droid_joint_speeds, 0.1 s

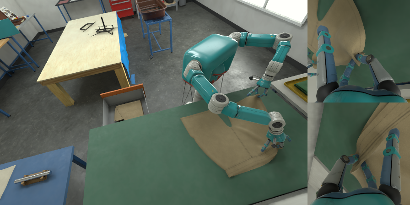R joints 82 44 -77 60 -99 59 64, 692 -254 300, 43 8 -90, -80 50 -34, 1, tips 0 -6 123, 84 0 118, 0 8 122, -75 0 122. L joints 94 40 -80 102 -83 63 -127, 440 6 350, 6 -34 -94, -88 43 -21, 1, tips 0 -1 121, 85 0 118, 0 -15 122, -83 0 119. Torso joints 381. Base. Camera 548 -957 1190, -55 35 -76, 65 75 -12

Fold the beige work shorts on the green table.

[0.07, -0.16, -0.01, -0.13, -0.02, 0.03, 0.04, 1.00, 0.000, 0.000, 0.000, 0.000, 0.000, 0.000, 0.000, 0.000, 0.000, 0.000, 0.000, 0.000, -0.02, 0.16, 0.01, 0.18, -0.04, -0.02, 0.11, 1.00, 0.000, 0.000, 0.000, 0.000, 0.000, 0.000, 0.000, 0.000, 0.000, 0.000, 0.000, 0.000, 0.000, 0.003, 0.006, -0.10]
